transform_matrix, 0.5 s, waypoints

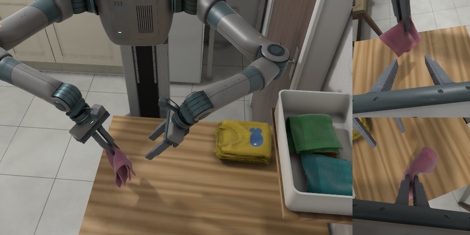R 632 -42 192, 9 44 -89, 80 -56 -20, 9. L 632 89 214, -4 -58 -81, -100 7 0, 72. Base. Camera 1388 198 1184, -68 -2 -74, -2 100 -1
right matrix: 0.593 0.800 0.089 0.632 0.696 -0.565 0.444 -0.042 0.406 -0.201 -0.892 0.192; gripper: 0.009
left matrix: -0.056 -0.998 -0.038 0.632 -0.809 0.068 -0.583 0.089 0.585 -0.002 -0.811 0.214; gripper: 0.072
base: 0.000 0.000 0.000

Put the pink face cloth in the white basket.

right matrix: 0.339 0.940 0.033 0.626 0.918 -0.339 0.207 -0.029 0.206 -0.040 -0.978 0.188; gripper: 0.005
left matrix: -0.056 -0.998 -0.040 0.631 -0.791 0.068 -0.608 0.077 0.609 -0.003 -0.793 0.221
